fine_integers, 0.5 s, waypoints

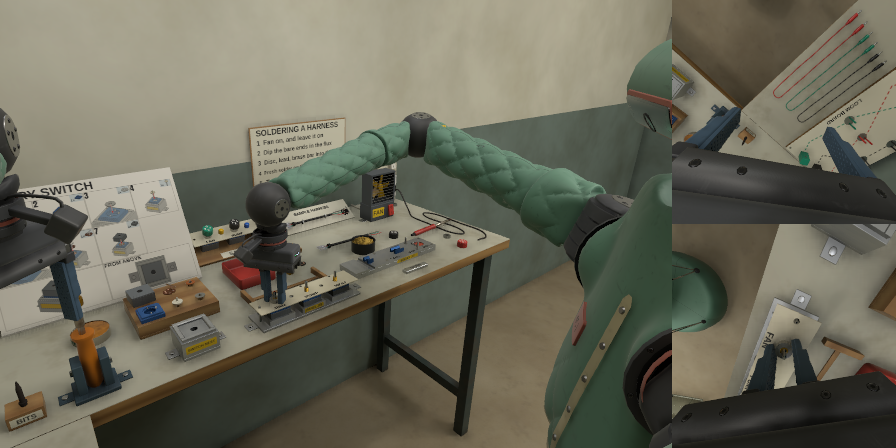R 705 -156 54, -1 0 -100, 100 2 -1, 22. L 754 313 262, 0 0 -100, 0 100 0, 110. Base. Camera 324 563 535, 30 -88 -37, -95 -31 -1
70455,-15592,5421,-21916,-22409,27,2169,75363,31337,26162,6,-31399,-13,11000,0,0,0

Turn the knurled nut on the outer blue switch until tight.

70486,-15651,5401,-21429,-22923,-60,3669,75383,31319,26158,7,-31397,-21,11000,-1,-2,2
